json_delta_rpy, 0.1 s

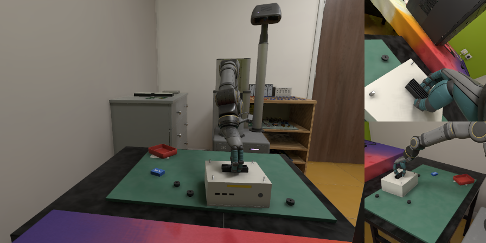R 624 -19 760, -1 0 -100, 99 14 -1, 25, tips 13 20 105, 20 58 106, 5 58 105. Base. Camera 1182 -65 1010, -96 -19 -21, -20 98 0

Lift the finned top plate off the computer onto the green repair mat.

{"arm": {"grip": 0.19, "thumb": {"thumb_x": 0.0, "thumb_y": 4.1, "thumb_z": -0.4}, "index": {"index_x": -0.5, "index_y": -1.8, "index_z": -0.5}, "middle": {"middle_x": 0.0, "middle_y": -3.3, "middle_z": -0.4}}}
